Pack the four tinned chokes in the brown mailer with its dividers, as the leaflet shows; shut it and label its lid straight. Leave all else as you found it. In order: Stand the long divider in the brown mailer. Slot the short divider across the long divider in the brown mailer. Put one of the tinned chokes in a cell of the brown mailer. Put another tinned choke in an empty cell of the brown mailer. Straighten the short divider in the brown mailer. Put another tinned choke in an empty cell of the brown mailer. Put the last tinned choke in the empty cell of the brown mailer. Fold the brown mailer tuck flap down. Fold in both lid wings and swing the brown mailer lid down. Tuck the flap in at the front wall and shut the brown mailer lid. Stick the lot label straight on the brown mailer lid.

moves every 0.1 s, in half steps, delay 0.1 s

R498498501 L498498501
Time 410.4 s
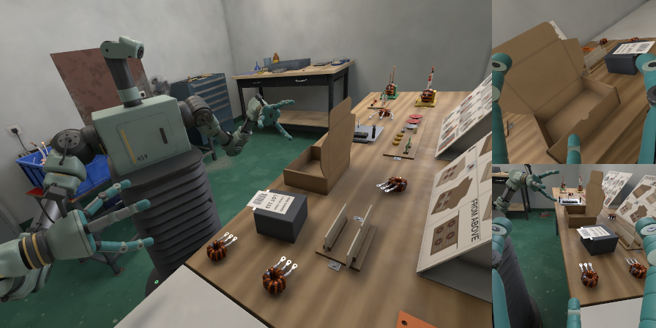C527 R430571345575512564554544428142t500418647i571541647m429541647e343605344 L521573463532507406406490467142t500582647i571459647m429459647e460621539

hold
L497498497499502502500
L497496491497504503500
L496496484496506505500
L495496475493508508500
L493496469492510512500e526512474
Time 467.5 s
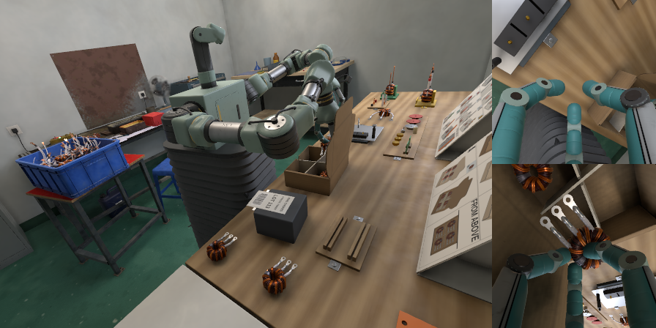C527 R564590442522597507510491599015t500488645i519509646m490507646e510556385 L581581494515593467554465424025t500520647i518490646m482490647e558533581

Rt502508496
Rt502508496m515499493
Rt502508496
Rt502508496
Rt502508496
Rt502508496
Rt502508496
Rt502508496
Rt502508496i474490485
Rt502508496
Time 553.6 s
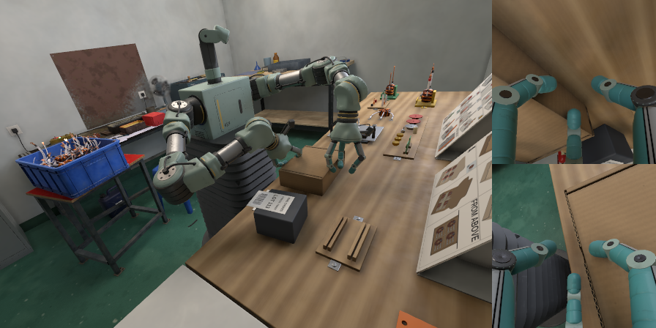C527 R525601446544567560519559421045t500469646i525514646m473516647e437578383 L563604417485597481573498432046t500531647i527484647m474485647e573538499

R499496504t500503500i496499500m504498500 L501496502t500495500i496502500m504502500
R495478503t500510501m509495500 L507480498t500494500m505503500
R491458503m504497500 L513460491t500494500i496503500
R489440503501500498500t500505500i496498500m505497500 L518442489498502499500t500494500i496503500m505503500
R482434497503502497500t500502500i497497501m503498500 L522434496496506499500t500494500i496503500m505503500
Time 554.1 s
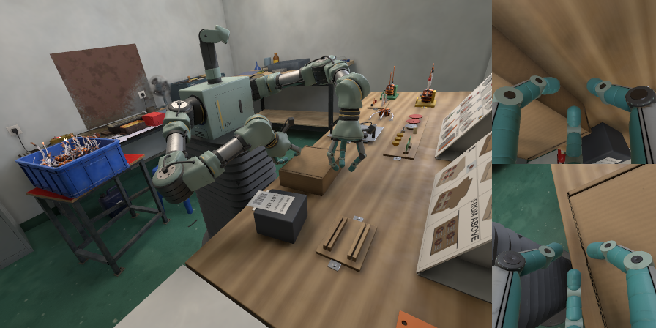C527 R524595447544567560519559421031t500478647i520512646m479512647e437575382 L565599415485597481573497431032t500523647i522488647m479488647e572536498

R466446473506506493500t500505498i496497499m506497498 L525436528492514500500t500494500i496502500m505503500
R447464447512508489500t500501500i498499500m502499500 L529442565488520498500t500494500i495502500m505503500
R430482421514512488500 L530444601482528497500t500494500i495502500m505503500
R417492406515512486500 L530448624478534496500t500494500i496503500m505503500
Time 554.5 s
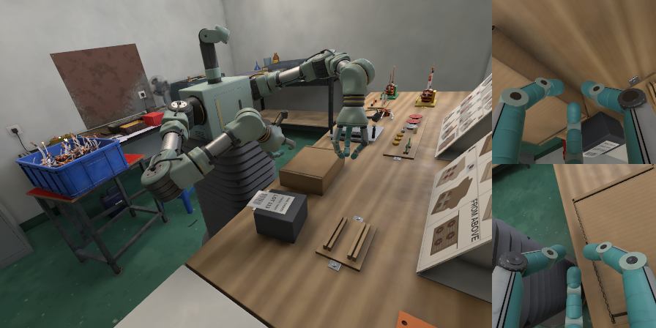C527 R517590440549562562518562423025t500480647i518511646m482510646e426574381 L569591422484596477567493426020t500516647i517490647m484491647e576531507

R409496398515516484500 L527448633476538495500t500494500i496503500m505503500
R404498394515518484500 L526454637476540497500t500494500i496503500m505503500
R403500392518524482500 L523462626478538498500t500494500i495502500m505503500
R405502392518528480500 L517470610480532496500t500494500i495503500m505503500
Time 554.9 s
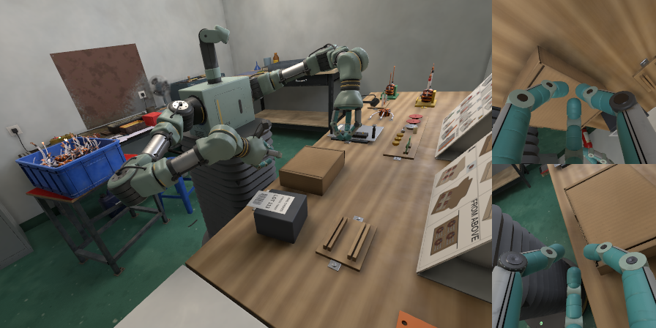C527 R504589424559552562517567427026t500479647i518511647m482511647e400574384 L573583442481593468550481415007t500509647i513493647m490494647e585530532

R407510391519532479500 L511482576488522498500t500495500i495503500m505503500
R412520388519534479500 Li495503499m505503499
R417532387518532480500 L501494517i495503500
R422540389518530482500 L500496506500502500500t500498499i495503500
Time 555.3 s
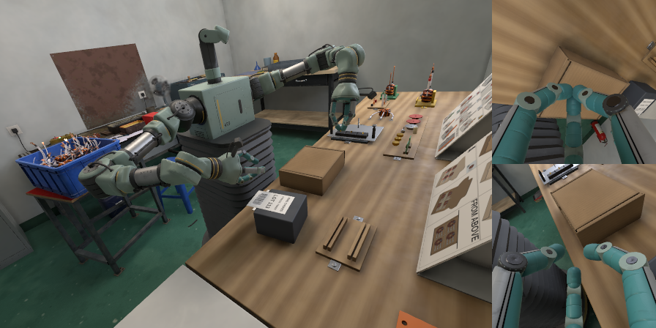C527 R490592406574538555513573432026t500479647i518511647m482511647e378569393 L574581451479591465542476412000t500506648i508495647m493495648e587531542

R432540398515526484500 Lt500494497i495503497m507504496
R444536414513522485500 Lt500495497i496502497m507504497
R462524445509514490500
Lt500495497i495503497m507505496
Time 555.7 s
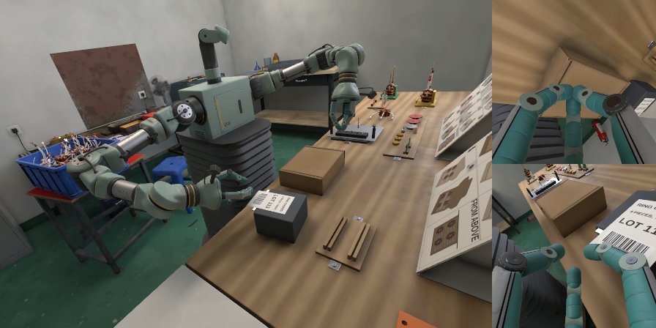C527 R481598391583528548510577437026t500479647i518511647m482511647e371565396 L574581451479591465541476412000t500506647i508495647m494495648e587531543

L499498502
hold
Lm506504496
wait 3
R501496504 L501498504t500496497
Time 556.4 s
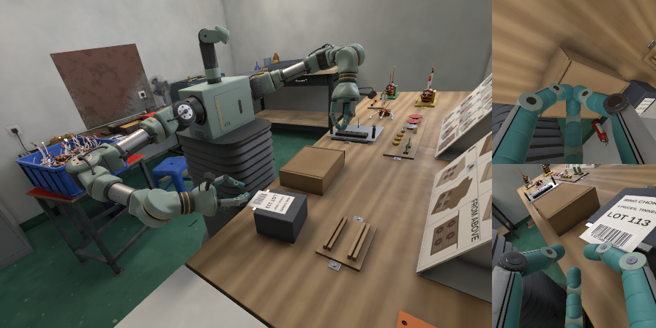C527 R480598390584527547510577438026t500479647i518511647m482511647e371565397 L574581451479591465541476412000t500506647i507496647m494496648e587531542

R500496506
hold
Lm506503497
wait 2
R512498493 Lt500496498
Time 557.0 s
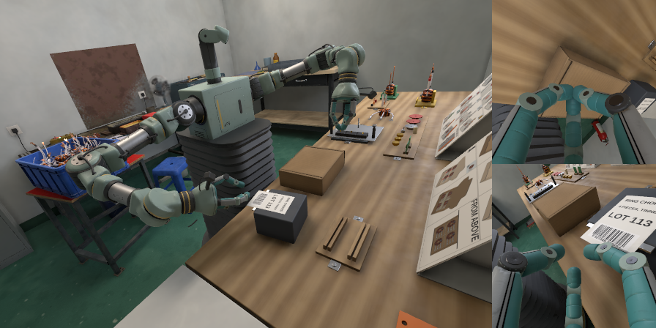C527 R480598390584527547510578438026t500479647i518511647m482511647e371565397 L575581451479591465541476412000t500507647i507496647m494496647e587531543

R525498485
R537498475
R542500473
R540500472e544534480
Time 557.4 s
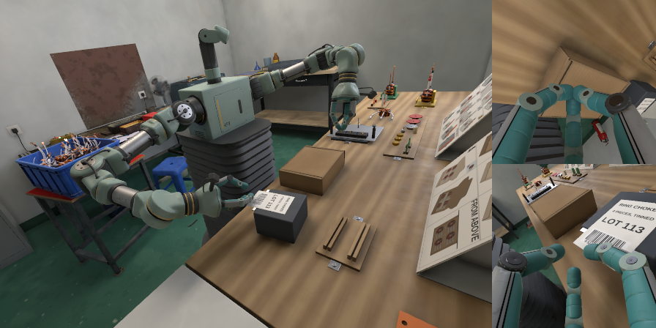C527 R485598387584527547510578438026t500479647i518511647m482511647e375570395 L575581451479591465541476412000t500507647i507496647m494496647e587531543

R537498475e541526481 Lm505502497
R525496485e531518486
hold
hold
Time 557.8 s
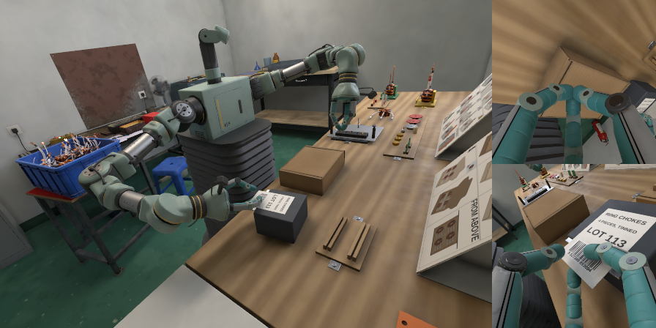C527 R490599384584527547510578438026t500479647i518511647m482511647e380574393 L575581451479591465541476412000t500507647i507496647m494495647e587531543

hold
Lt500497498
hold
Rt500505500i497498500m504498500
Ri496497500m505497500
Rt500506500i496497500
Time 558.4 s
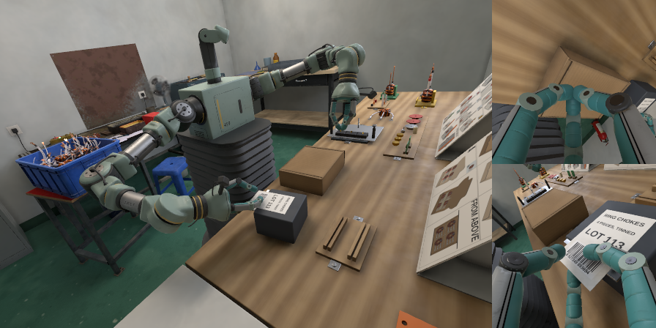C527 R490599384584527547510578438019t500483647i516509647m485509647e380574393 L575581451479591465541476412000t500507646i507496647m494496647e587531543

Rt500505500i496497500m505497500
Rt500505500i496497500m505497500
Rt500506500i495498500m505497500
Rt500506500i495498500m505497500
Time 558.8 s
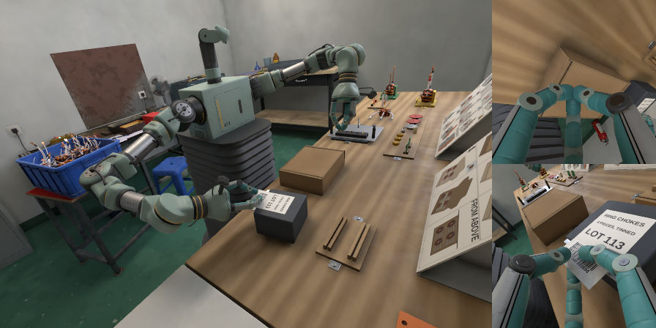C527 R490598384584527547510577438007t500490647i512506647m490506647e380574393 L575581451479591465541476412000t500507646i507496647m494496647e587531543

Rt500506500i495498500m506497500
R501498502t500505500i494497499m506497499
Rt500501500i493497499m502499499
Rt500504498i494499498m506497497
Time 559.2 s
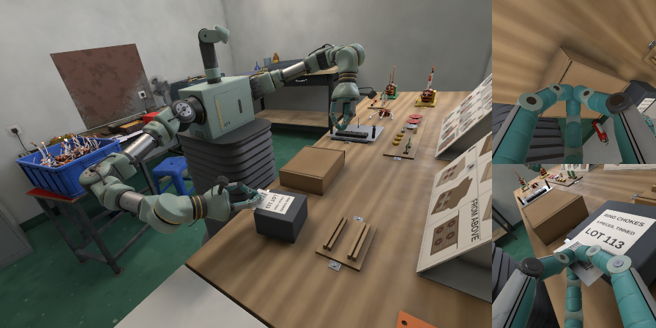C527 R489598383584527547510577438002t500493648i510504648m491505648e380574393 L574581451479591465541476412000t500507646i507496647m494496647e587531543

Rt500508495i489496494m513493493
Rt500512493i485494490m518490489
Rt500514492i482492488m520489486
Rm519489487
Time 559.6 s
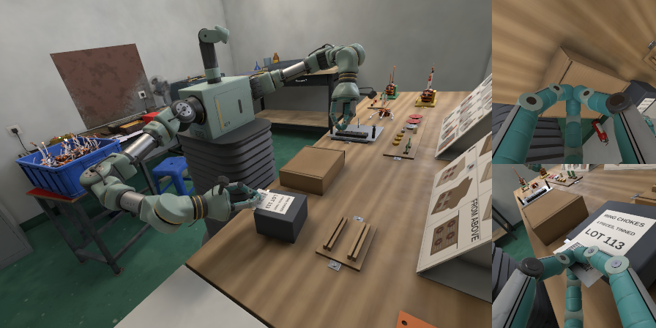C527 R490598384584527547510577438000t500495646i508502647m493504647e380574393 L575581451479591465541476412000t500507646i507496647m494496647e587531543

hold
R499498502
hold
R499496502
R499480502
R499462502
R499446502t500511494i485494491m515490490
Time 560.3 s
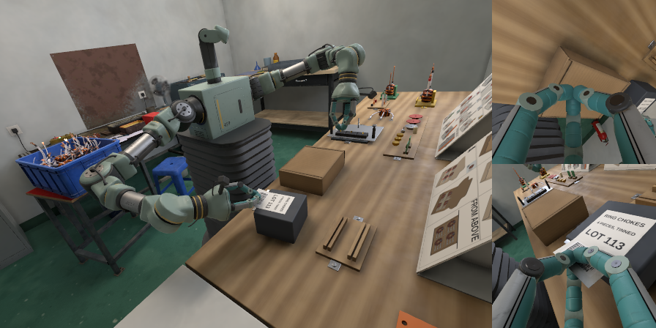C527 R490598384584527547510578438000t500495646i508503646m493504647e380573393 L575581451479591465541476412000t500507646i507496647m494496647e587531543

R498438501t500510495i487494492m514491491
R497436503t500509495i488494493m513491492
R499434504
R499434504
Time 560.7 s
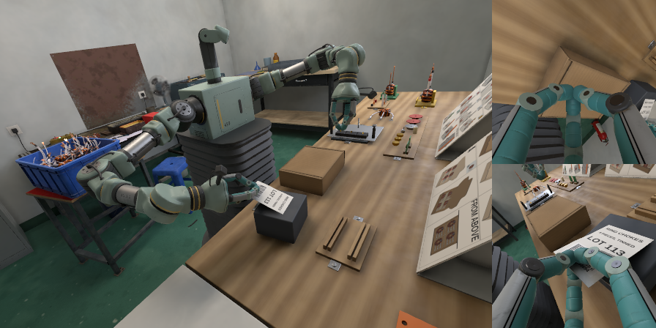C527 R490588384584527547510577438000t500495646i508503647m493504647e379570392 L574581451479591465541476412000t500507646i507496647m494496647e587531543

R504436507499502502500
R522444525497502503500
R544456547492504506500
R570468573492506506500
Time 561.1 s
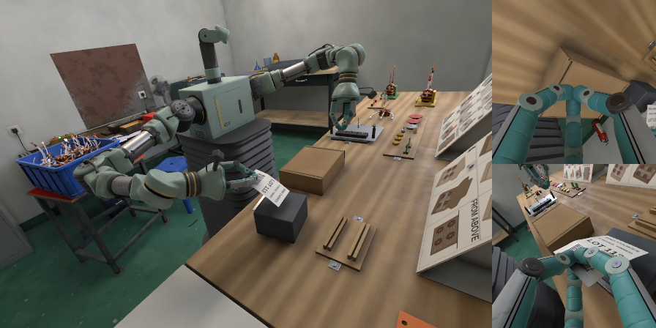C527 R492579386584529546508577436000t500495646i508503647m493505648e380567391 L575581451479591465541476412000t500507646i507496647m494496647e587531543

R590476591492508506500
R601482603492508506500
R606486607492506506500t500510495i487494492m514490491
R607488609494506505500t500511494i485493491m515490490
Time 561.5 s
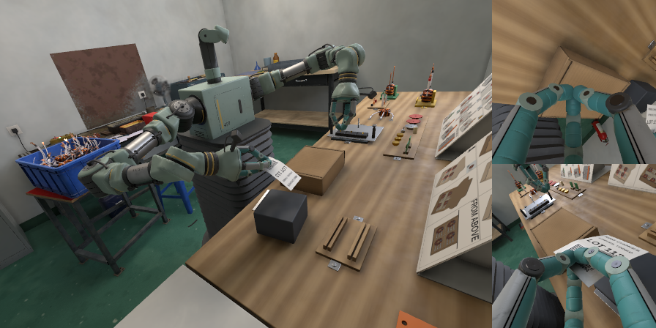C527 R505577398584534542503574433000t500495646i508503647m493504648e389570388 L575581451479591465541476412000t500507646i507496647m494496647e587531543

R607492609497506503500t500512493i484492490m517489489
R607494609499508504500t500513493i483492489m517488488
R605498611503508503500
R600506613508510500500
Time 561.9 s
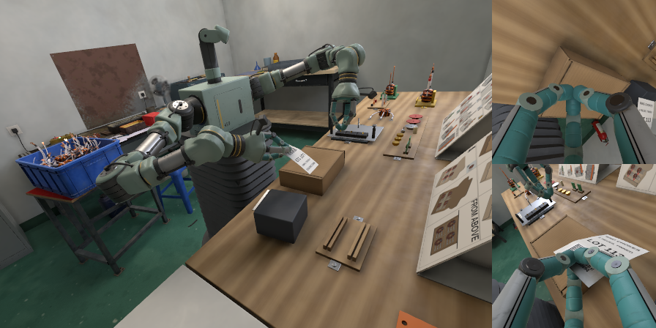C527 R521577414585537538499573432000t500495646i507503647m493504647e406572382 L575581451479591465541476412000t500507646i507496647m494496647e587531543

R591516615515510498500
R576520610518510497500e613554505
R561520597518508497500t500511494i486493491m515489490
R538514568513506498500t500509495i488494493m512491492
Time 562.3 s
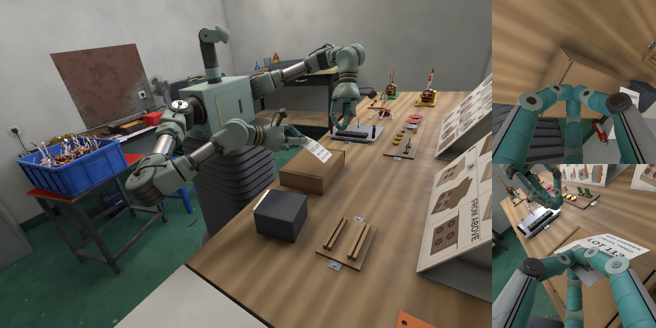C527 R537580433587534537496578438000t500495647i508503647m493504647e425579382 L575581452479591465541476412000t500507646i507496647m494496647e587531543

R520506539
hold
hold
hold
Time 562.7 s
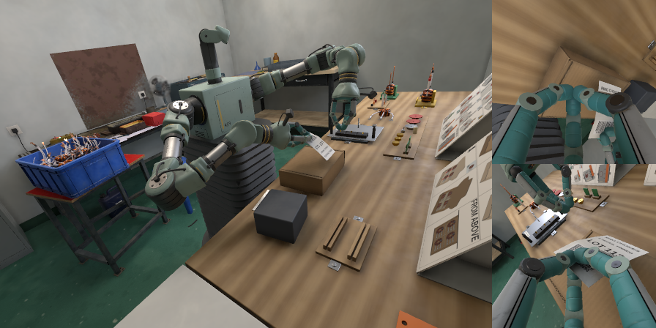C527 R539581438587532537496580441000t500495647i508503647m493504648e429583384 L575581452479591465541476412000t500507646i507496647m494496647e587531543

Rm512490492
hold
hold
R498498499 Lm505502497
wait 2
R498498499
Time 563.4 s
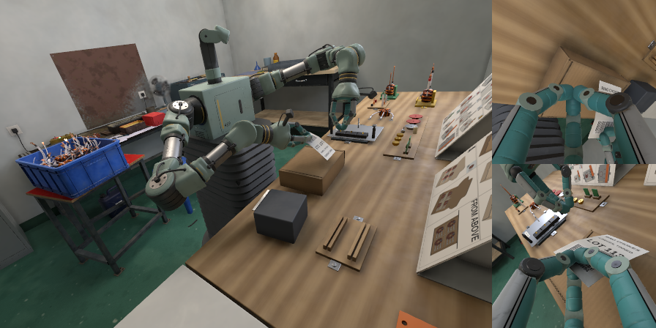C527 R539581438587532537496580441000t500495647i508503647m493504648e429583384 L575581452479591465541476412000t500507646i507496647m494495647e587531543

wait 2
R498498501
hold
R495506503502500499500
R491518503503500497500
R489530503505502497500 L490500491
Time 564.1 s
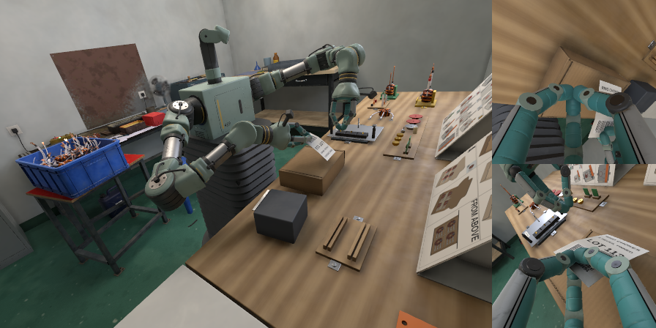C527 R539582438588531537496581441000t500495647i508503647m493504648e428584384 L575581452479591465541476412000t500507646i507496647m494495647e587531543

R486532504506502500500 L473502473
R488530507507500504500 L457506454
R487526509508500507500 L445508440
R487526509509500511500 L442512437
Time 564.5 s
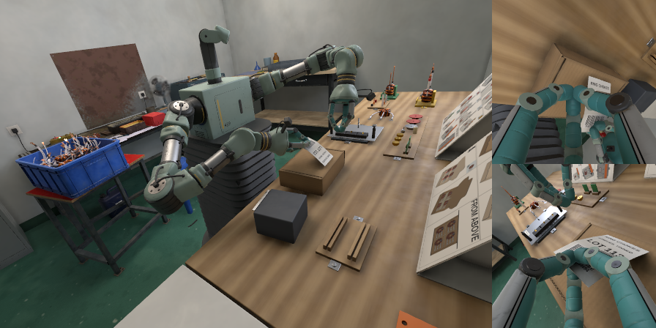C527 R537587438587531538494583445000t500495647i508503647m493504648e426588385 L569582445479591465541476412000t500507646i507496647m494495647e586531537

R487524509511500514500 L441518439e486498429
R489522509514500517500 L441524445e487504433
R491522508515500519500 L442530449
R494524507516500524500 L444536456
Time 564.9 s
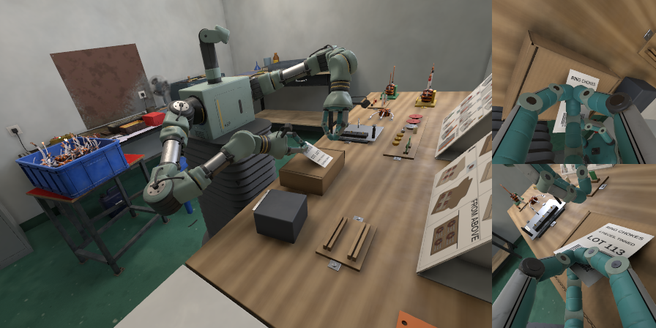C527 R535592439584536540487586451000t500495647i508503647m493504648e425588385 L560587436479591465541476412000t500507646i507496647m494495647e584531527

R496524505518500524500 L446540459
R499524504519500527500 L452544465
R501524502521500527500 L457546470
R502520501518500524500 L468544480
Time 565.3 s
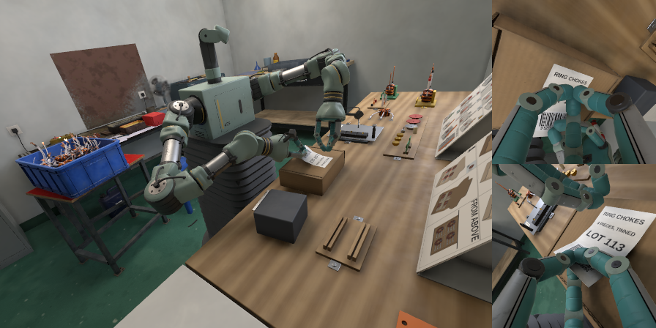C527 R535596440579543544475588460000t500495647i508503647m493504648e427587385 L553594430479591465541476412000t500507646i507496647m494495647e583534519

R502512501512500516500 L480538490
L489532497
L496528501
L498522501
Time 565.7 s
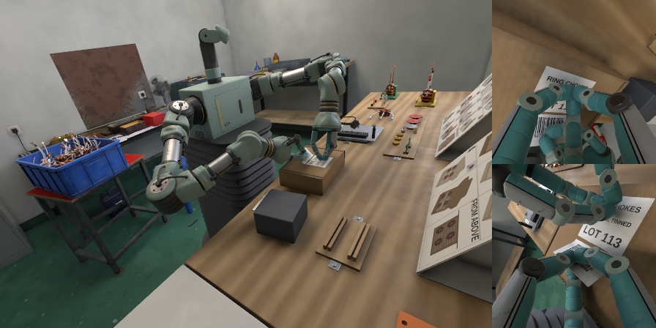C527 R535597439577545546470588463000t500495647i508503647m493504648e428587385 L551599429479591465541476412000t500507646i507496646m494496647e583538517

L499514502
Lt500497498
hold
Li497501499
hold
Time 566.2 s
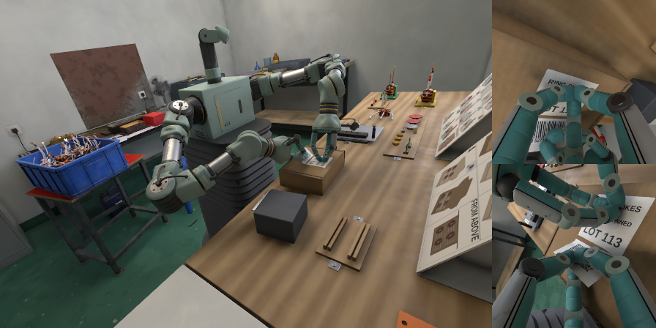C527 R535597440577545546470588463000t500495647i508503647m493504648e428587385 L551599429479591465541476412000t500508646i506497645m493496647e583538517

Lt500497498m505501498
hold
hold
Rt500505497i494497496m506495496
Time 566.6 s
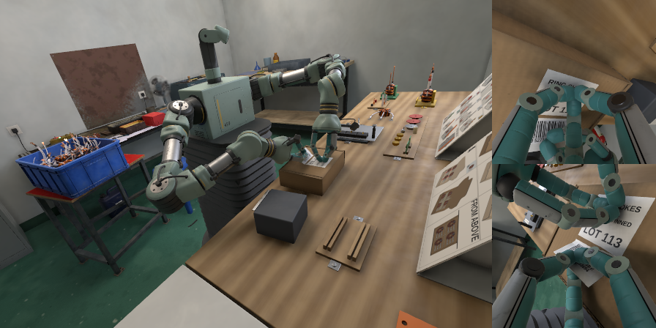C527 R535597439577545546470588463000t500495647i508503647m493505648e428587385 L551599429479591465541476412000t500508646i506497645m493496647e583538517

Rt500499500i500499500m500499500 Li498500499
Rt500498500i501501500m499501500
Rt500497500i502501500m498501500 Lt500498498
Rt500497500i503502500m496502500
Rt500492500i506504499m493503499
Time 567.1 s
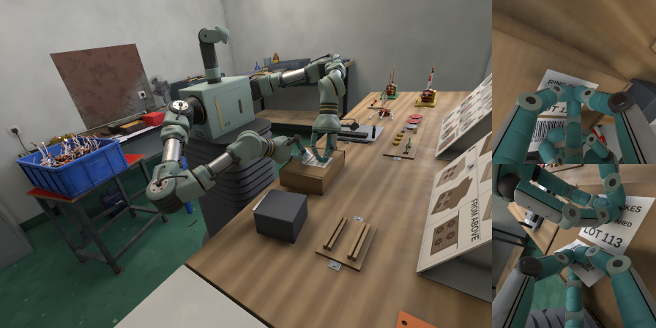C527 R535597440577545546470588463003t500492647i510504647m492506648e428587385 L551599429479591465541476412000t500508646i506497645m493496647e583538517

Rt500489500i507505500m489504499
Ri505504500m490503498
Rm492501498 Lm504501498
Rm493500499
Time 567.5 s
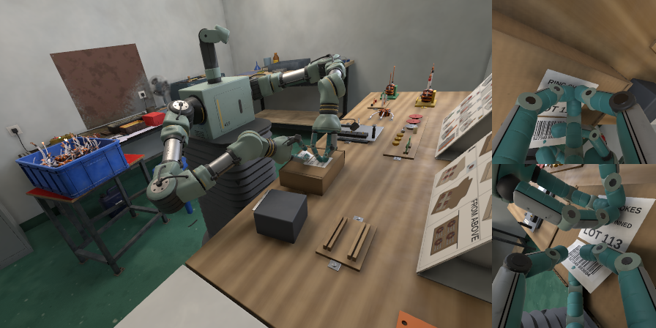C527 R536597439577545546470588463021t500482647i516508647m485511646e428587385 L551599429479591465541476412000t500508645i506497645m493496647e583538517

Ri500501500
R496496501m494499500
R496494501m495498501
R496492501
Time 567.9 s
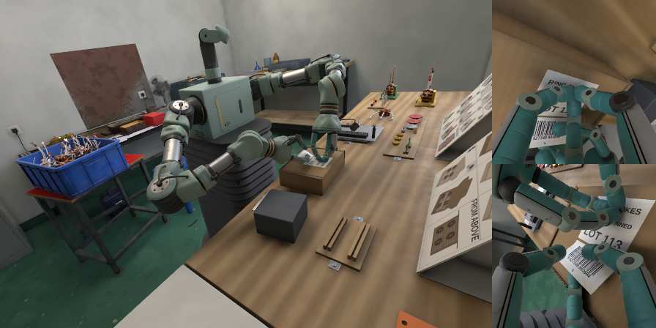C527 R536597439577545546470588463024t500481647i517509647m482511645e428587385 L551600429479591465541476412000t500508645i506497645m493496646e583538517

R493488504
R489484507m497497501
R484478512m498496501
R478476516 Lt500498499
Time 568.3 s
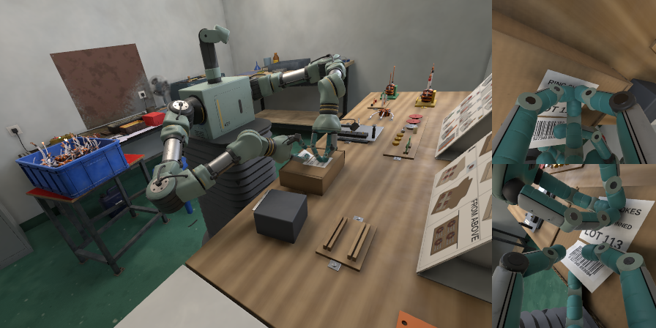C527 R535596439577545545470588463024t500481647i516509647m482513647e428586385 L551600429479591465541476412000t500508645i506497645m493496646e583538517

R475472520m497494500
R473470521m497493500 Li499500500
R478470518m497492499
Rm498491499
